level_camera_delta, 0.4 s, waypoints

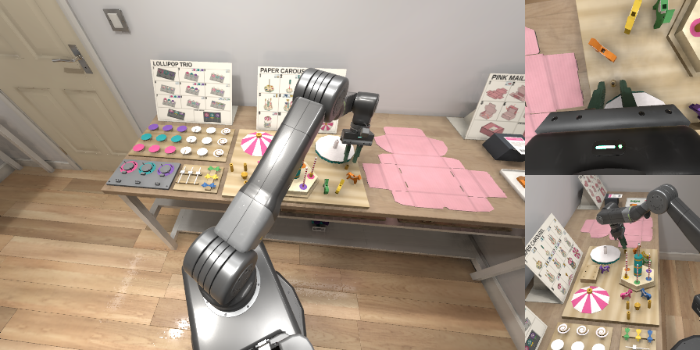R 365 612 592, -5 94 -34, -99 0 13, 27. Camera 685, 0 77 64, 100 0 0

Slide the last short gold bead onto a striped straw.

R500526500
